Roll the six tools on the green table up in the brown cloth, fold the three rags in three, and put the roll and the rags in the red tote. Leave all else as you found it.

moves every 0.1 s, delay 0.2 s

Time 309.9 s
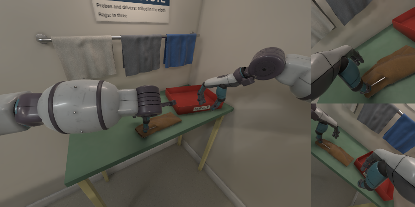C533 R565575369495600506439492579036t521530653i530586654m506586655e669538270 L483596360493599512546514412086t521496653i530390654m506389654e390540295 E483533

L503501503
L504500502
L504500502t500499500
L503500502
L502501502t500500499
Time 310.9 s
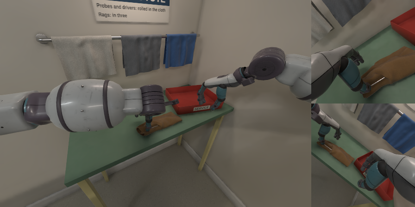C533 R565575369495600506439492579036t521530653i530586654m506586655e669538270 L486597362493599512546514412085t521495653i530390654m506389654e392540297 E483533

Lt500500501
hold
Lt501500501
hold
Lt501500500
hold
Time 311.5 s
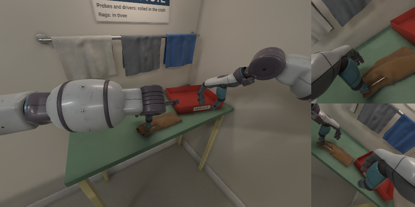C533 R565575369495600506439492579036t521530653i530586654m506586655e669538270 L486597362493599512546514412085t521495654i530390654m506389654e393540297 E483533

hold
L501499501
L501498501
L501498501
L501498501t500499499
L502498501
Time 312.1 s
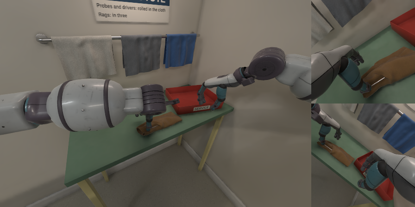C533 R565575369495600506439492579036t521530653i530586654m506586655e669538270 L486596362493599512546514412085t521495654i530390654m506389654e393540297 E483533

L502498501
L502498501
L503499502e503496502
L503499502
L503499502t501501500
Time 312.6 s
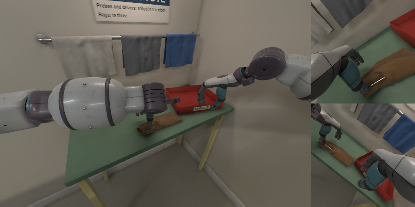C533 R565575369495600506439492579036t521530653i530586654m506586655e669538270 L488595363493599512546514412084t521494653i530390654m506389654e394539298 E483533

L503499502
L503500502t501501501
L504500502
L504500502
L503500502t500499500
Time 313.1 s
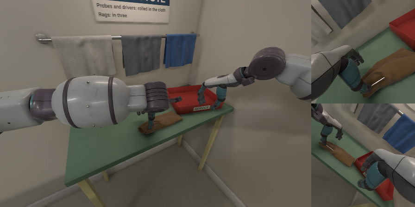C533 R565575369495600506439492579036t521530653i530586654m506586655e669538270 L489595364493599512546514412086t522496653i530390654m506389654e396539299 E483533

L502500502
L502499502
L502499501
L502500501
hold
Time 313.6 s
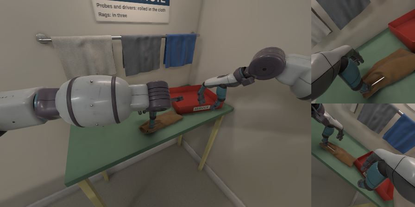C533 R565575369495600506439492579036t521530653i530586654m506586655e669538270 L491595365493599512546514412085t521495653i530390654m506389654e397539300 E483533

hold
hold
Rt500501500i500499500
R498500501t500497500i500503500m500503500 L500500500500500499500
R496499503t500494500i500506500m500507500 L500499500501501498500
R492499506t500490500i500510500m500509500 L499499500501501497500
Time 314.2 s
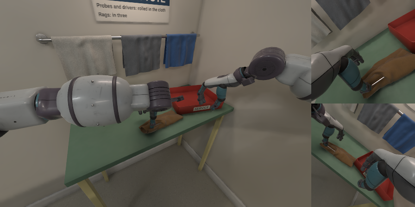C533 R565575369495600506439492579035t521530653i530586654m506586655e669538270 L491595365493599512546514412085t521495653i530390654m506389654e397539300 E483533

R489498508t500489500i500510500m500510500 L499500500502501497500
R486498509t500489500i500511500m500511500 L499500500502502496500
R485497511t500489500i500511500m500511500 L500499500502502495500
R483497511t500489500i500511500m500511500 L500499500503502494500
R483497512t500489500i500510500m500510500e490501519 L499499500503502494500e487503492
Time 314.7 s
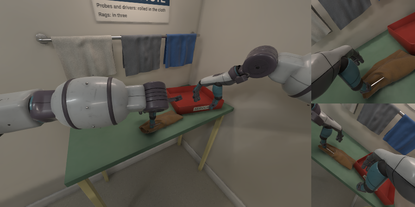C533 R560574372495600506439492579065t521515654i530601655m506601655e666540278 L491594365499599515545514412085t521495653i530390654m506389654e393541297 E483533

R483498512500500501500t500489500i500510500m500510500 L499499500503503494500
R483498511500501502500t500489500i500510500m500511500 L499498500503503495500
R482501510499501504500t500489500i500511500m500511500 L500499499502502495500
R481502510499502506500t500490499i500507501m500511500 L500499500502502494500
R481503511498503507500t501491498i500508499m500510499 L499500500502502494500
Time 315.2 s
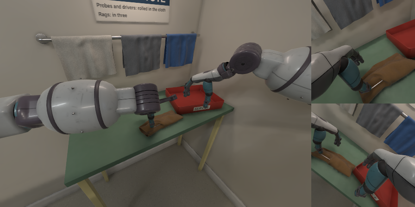C533 R552572378494600506440492579097t521499654i530617655m506617655e661541286 L491594365509598520542514410085t521495653i530390654m506389654e388543294 E483533

R480504510498503508500i500506499 L498500500503502494500
R479505510498503508500m500503500 L499499500503503494500
R479505510498503508500t500499500 L499499500503503495500
R480504510498503508500 L500499500502502495500
R480504510498503509500 L500500500502501496500
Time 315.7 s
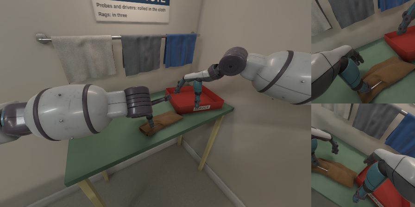C533 R540574384480598502445487583119t522486652i530629654m505630654e656544294 L491593365521595523540514409085t521495653i530390654m506389654e382548289 E483533

R480505510498502509500 L500500500502501497500
R480505510498503508500 L500500500501501498500
R480505510498503508500
R479505510498503509500e490504511
R479505510497503509500
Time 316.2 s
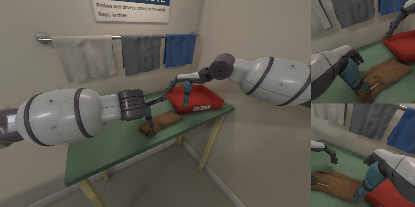C533 R529576389466594500452483586119t522486652i530628654m505630655e651548300 L492593365526593525539514409085t521495653i530390654m506389654e379550287 E483533

R480504509498503508500
R481506507498503507500
R481506506499502507500
R483508503499502505500
R485508499499501503500
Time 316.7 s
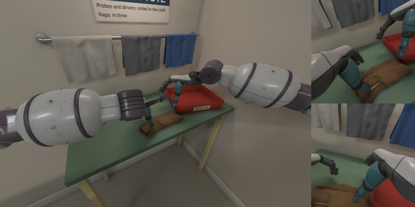C533 R518579394453588498459481589119t522486652i530628654m505630655e647552305 L491593365526593525539514409085t521495653i530390654m506389654e379550287 E483533

R486508496
R487509494
R487510493
R488510493
R489510493
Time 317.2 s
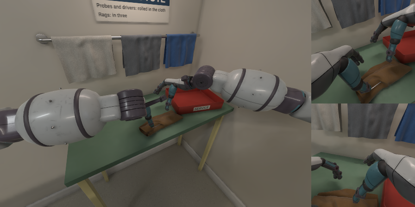C533 R511583393450587497460480590119t522486652i530628654m505630655e644554308 L491593365526593525539514409085t521495653i530390654m506389654e379550287 E483533

R490509494e497501503
R492508496
R495507498
R497508498
R499508499
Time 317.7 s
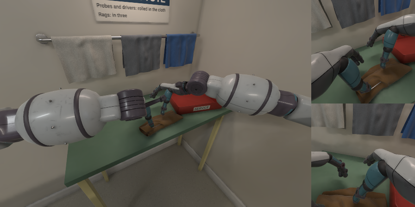C533 R505588390450587497461480590119t522486652i530628654m505630655e642556310 L492593365526593525539514409085t521495653i530390654m506389654e379550287 E483533

R499507499
R499507499
R499506499
R499505500
R499503500
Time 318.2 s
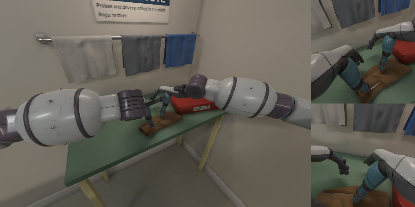C533 R504592389450587497460480590119t522486652i530628654m505630655e642558309 L492593365526593525539514409085t521495653i530390654m506389654e379550287 E483533

R500502500
R500501500
hold
hold
R500499500 L499500499501500499500
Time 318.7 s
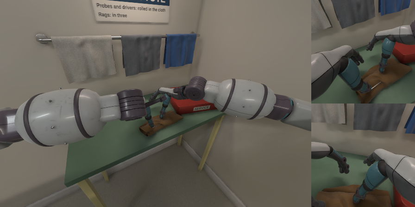C533 R504593389450587497460480590119t522486652i530628654m505630655e641558310 L491593365526593525539514409085t521495653i530390654m506389654e379550287 E483533

R500498500 L497500499
R500496499 L494500499502500499500
R500494499 L493500500504500498500e491501492
R500493499 L491500500505500497500
R499492498 L490500499505500497500
R499493497500501501500 L489500499505500497500
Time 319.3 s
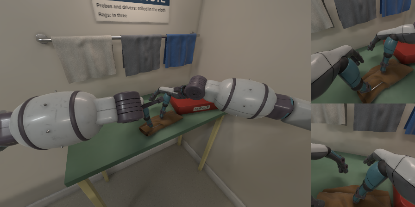C533 R504591389450587497461480590119t522486652i530628654m505630655e642558309 L489593365529591529539517410085t521495653i530390654m506389654e376551283 E483533

R498494496 L489500499505500497500
R498496494500501501500 L490501499504500498500
R498497492500502502500 L491502499504499498500
R498499491500503503500 L493504500503499498500
R498500490500504503500 L495506501502500499500
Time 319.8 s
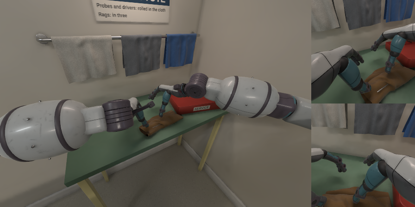C533 R503588387449586498462479590119t522486652i530628654m505630655e643557309 L484593365533587537540522411085t521495653i530390654m506389654e370555277 E483533

R497501489499504503500 L497507501e497502497
R497501489499503504500e504501495 L497507501e498501498
R497500489500503504500e504500495 L498506501e498503498
R497500489500503503500 L498506501e499503498
R496501489500503503500 L499506500
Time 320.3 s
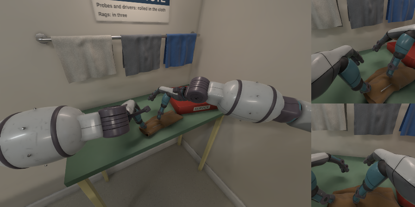C533 R502588382444583501469478592119t522486652i530628654m505630655e644558307 L482595365534586539541524412085t521495653i530390654m506389654e369557275 E483533

R496501490500503503500 L499505500
R496501490 L500505500
R495501491500501501500 L500505500
R494502492 L500504500
R493503492 L499503500
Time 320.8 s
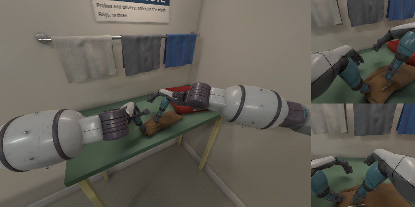C533 R500588376440580504475476594119t522486652i530628654m505630655e645561305 L482598366534586539541524412085t521495653i530390654m506389654e368559275 E483533

R493502492 L500502500
R494502493 L500502500
R495502493
R495502493
R495502494
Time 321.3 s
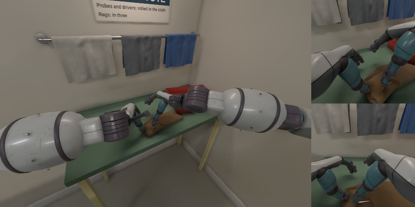C533 R496589373440580505475476594119t522486652i530628654m505630655e644562306 L482599366534586539541524412085t522495653i530390654m506389654e368560275 E483533

R496501496
R498501498
Lt499500500
hold
hold
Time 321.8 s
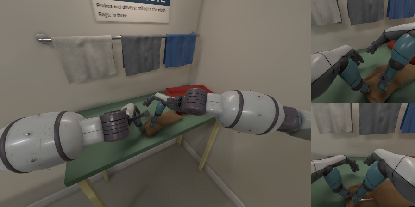C533 R494590370440580505475476594119t522486652i530628654m505630655e643564306 L481600366534586539541524412085t522495653i530390654m506389654e368560275 E483533

R499500500
R499501499
R498502499
R498503499 L501501501
R498504499 L501502501
R498504499 L501502501
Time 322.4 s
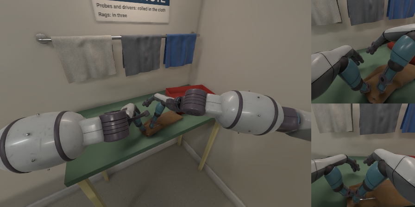C533 R494591370440580505475476594119t522486652i530628654m505630655e643564307 L482600366534586539541524412085t521495653i530390654m506389654e368560275 E483533

R498505499 L501502500
R499505500 L501502501
R499506500 L501502501t499501499
R500506501
R500506501 L501502500
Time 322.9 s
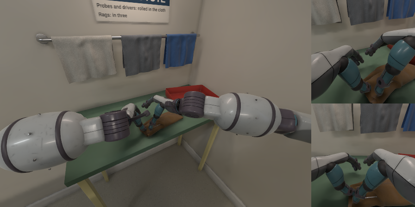C533 R493593369440580505475476594119t522486652i530628654m505630655e642565307 L482600366534586539541524412084t521494653i530390654m506389654e369560275 E483533

R500505501 Lt499501500
R501504501
hold
R502502502
R502502502 Lt499501501
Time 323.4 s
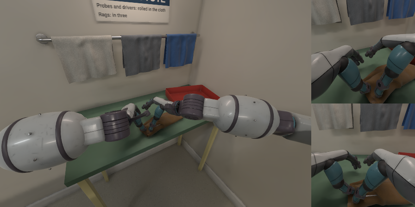C533 R493595370440580505475476594119t522486652i530628654m505630655e642567307 L482600366534586539541524412085t521495653i530390654m506389654e369560275 E483533

R503501503e501495500
R503500503
R503500503
R503501502
R503501503
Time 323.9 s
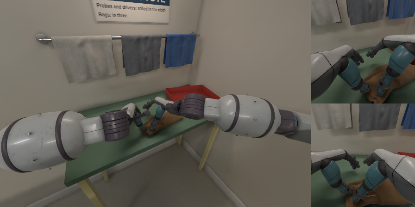C533 R495596371440580505475476594119t522486652i530628654m505630655e643565306 L482600366534586538541524412084t521494654i530390654m506389654e369560275 E483533

R503500503t499500500 Lt499502499
R503500503
R503500503
R503501503
R504501503t498500500
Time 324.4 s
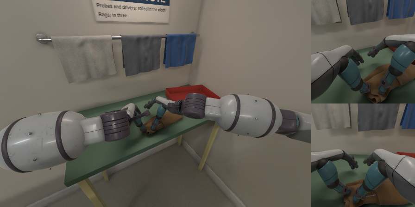C533 R496596372440580505475476594119t522486652i530628654m505630655e644565305 L482600366534586539541524412085t522495653i530390654m506389654e369560275 E483533

R504501503
R504500503
R503501503
R503501503
R502501502t497501500
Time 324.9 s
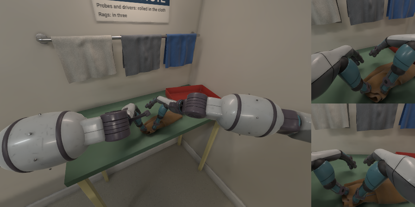C533 R497596373440580505476476594119t522485652i530628654m505630655e645564305 L482600366534586539541524412085t522495653i530390654m506389654e369560275 E483533

R502500502 Lt497501500
hold
Lt496501500
hold
hold
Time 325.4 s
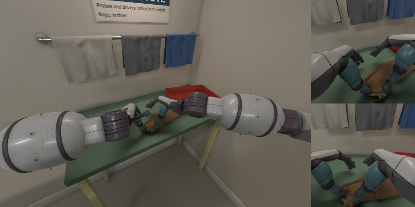C533 R498596374440580505476476594119t522485652i530628654m505630655e645564304 L482600366534586539541524412085t523495653i530390654m506389654e369560275 E483533

Rt497502501 Lt495502500
hold
hold
hold
hold
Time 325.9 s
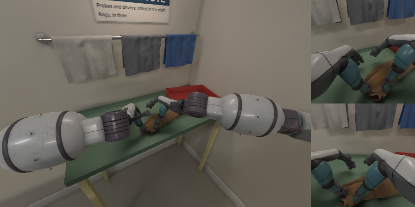C533 R498596374440580505476476594119t521486651i530628654m505630655e645564304 L482600366534586539541524412085t522495654i530390654m506389654e369560275 E483533

Lt495501499
Rt498502501
Lt494502499
hold
hold
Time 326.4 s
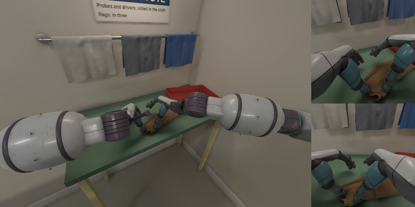C533 R498596374440580505476476594119t521487652i530628654m505630655e645564304 L482600366534586539541524412085t522495653i530390654m506389654e369560275 E483533

Rt498501500
hold
Rt499501500
hold
Rt498501500
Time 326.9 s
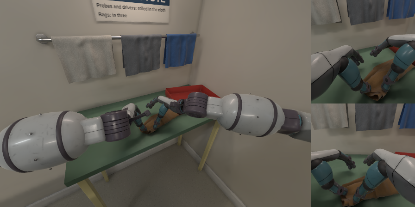C533 R498596374440580505476476594119t521487652i530628654m505630655e645564304 L482600366534586539541524412085t522495653i530390654m506389654e369560275 E483533

hold
Rt498500499
Rt498499499
Rt498498499
Rt498497498
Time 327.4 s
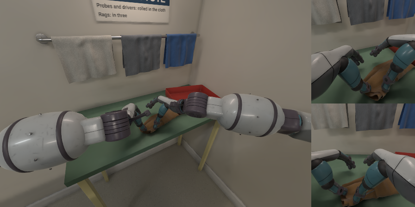C533 R498596374440580505476476594119t521486651i530628654m505630655e645564304 L482600366534586539541524412085t522495653i530390654m506389654e369560275 E483533

hold
hold
hold
hold
Lt495501500
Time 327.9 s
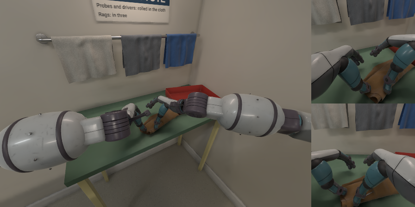C533 R498596374440580505476476594119t520482649i530628654m505630655e645564304 L482600366534586539541523412085t521495653i530390654m506389654e369560275 E483533

hold
Rt501500500 L500503500501500500500
L500503499501499500500t496501499
hold
R499501501500499500500t500502502 L500503499501499501500t496502499
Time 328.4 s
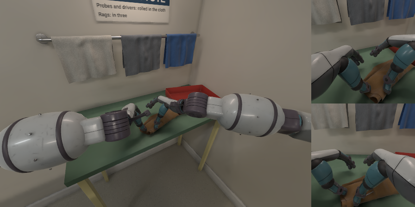C533 R498596374440580505475476594119t520482649i530628654m505630655e645564304 L482600366534585539542523412085t521495654i530390654m506389654e369560275 E483533

R498501502500498500500t500503503 L500503499
R497500502t500503503 L501503498500499501500
R497500502500498500500
R498501502500498500500t500502501 L501503499501499501500t496504500e501499502
R498501503499498500500 L500504499501499500500t497504500
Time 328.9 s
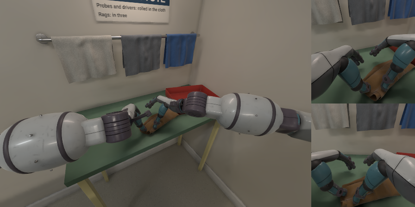C533 R497596374440580503473476593119t521485651i530628654m505630655e644564305 L482600365533586539543523413083t521493653i530390654m506389654e370561276 E483533

R497500503500498500500 L501504498
R497500502500498500500 L501504498500499501500t497505499
R497501502500498500500 L501504499
R498500502500498500500
R498500502500498500500 Lt497506500
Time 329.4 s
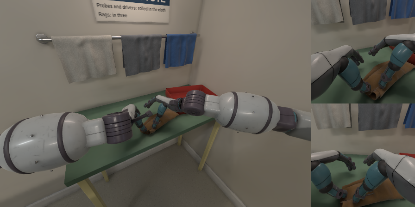C533 R496596375440580501470476592119t522486652i530628654m505630655e643564306 L482600365532586540545523414083t521493653i530390654m506389654e370560276 E483533

R498501502500498500500
R497501503500498500500 Lt497506500
R498501502500498500500
R498500502t499501500
R499500501500499500500t499501499 Lt496506499
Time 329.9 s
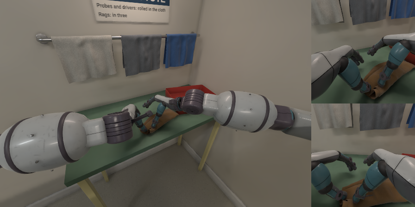C533 R495596376440580499467477591119t522486652i530628654m505630655e642563307 L482600365532586540545523414084t522494654i530390654m506389654e370560276 E483533

hold
Rt498501500
Rt498500500
Rt498499499
Rt498496498
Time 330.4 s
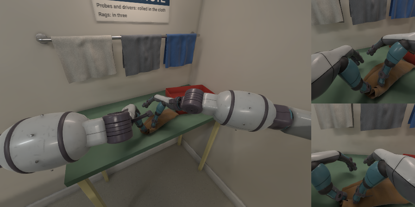C533 R494596376440580498466477591119t522486651i530628654m505630655e642563308 L482600365532586540545523414085t522495654i530390654m506389654e370560276 E483533

hold
Lt496505498
R500501501t499499499
hold
hold
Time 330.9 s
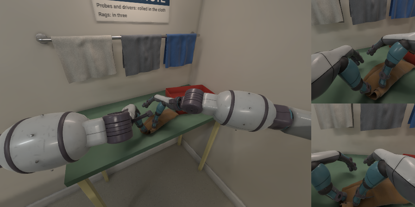C533 R494596376440580498466477591119t521482649i530628654m505630655e642563308 L482600365532586540545523414085t522495653i530390654m506389654e370560276 E483533

Rt499499500 Lt496504500
hold
hold
hold
hold
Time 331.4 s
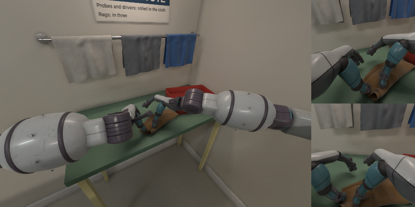C533 R494596376440580498466477591119t521480648i530628654m505630655e642563308 L482600365532586540545523414085t522495653i530390654m506389654e370560276 E483533

hold
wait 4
Lt495504500
hold
hold
hold
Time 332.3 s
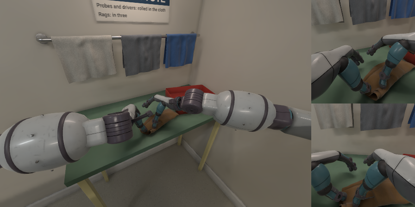C533 R494596376440580498466477591119t521480648i530628654m505630655e642563308 L482600365532586540545523414085t521495653i530390654m506389654e370560276 E483533

L500504499
R501501500
L500504498
R502500499 L500503498t495504499
R501500498500499500500 L500502497
R500500498500498500500 L500502496501499500500
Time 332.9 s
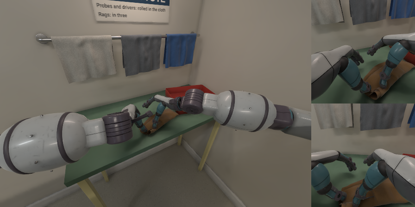C533 R495596376440580498466477591119t521480648i530628654m505630655e642563307 L482600364532586540545523414085t522494654i530390654m506389654e370560276 E483533

R499500498500497500500 L501502495t495504499
R499500499500495499500 L502502494
R498500499500494499500 L503502494500499501500
R497500499500493499500 L503502494
R496501499500493499500 L504502494500499501500t496503499e503499503
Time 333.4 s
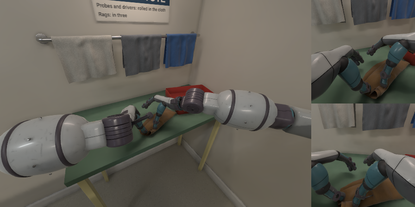C533 R494596375441580494460477589119t521480648i530628654m505630655e642562308 L483600362532585541547523415085t521495653i530390654m506389654e370561276 E483533

R496501498500493499500t501505503 L503502494501498501500t497503499e502500503
R496500498500494499500 L503502494t498503499e503501503
R497501499500494499500t501505503e497493505 L503503493500499500500
R496500499500493499500 L503502493500499500500
R496500498501493499500t500502501 L503502494500498501500t499504500
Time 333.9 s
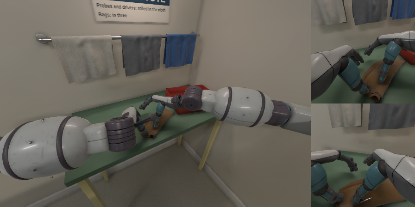C533 R492596373443581487449478583119t522485651i530628654m505630655e641559310 L484600358530585542549524416085t520495653i530390654m506389654e371562277 E483533

R496500498501493499500 L503502495t499503500
R497500498500493498500 L504502495
R497500498500493498500 L503503496500499500500
R496500497501493499500t498501500 L502503497
R496501497501492499500
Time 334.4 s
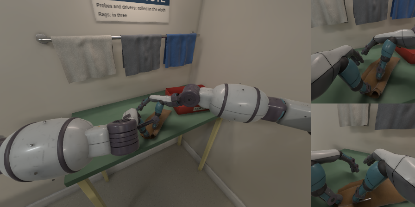C533 R491596372448583481439479576119t523487652i530628654m505630655e638558313 L485600356529586543551524418085t521495653i530390654m506389654e373563279 E483533

R496501497501493498500t498501500 L501503499
R497500498500494499500
R498500498500494499500 L500504500
R498500499 Lt498503500
R498500499500497500500
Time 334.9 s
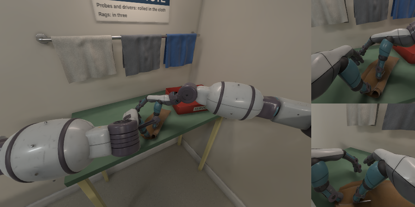C533 R489596370452584476430479568119t521487652i530628654m505630655e636558315 L485600356529586543552524418085t521494653i530390654m506389654e373563279 E483533

R499501500
Rt499500499
Rt500499499
hold
Rt500498499
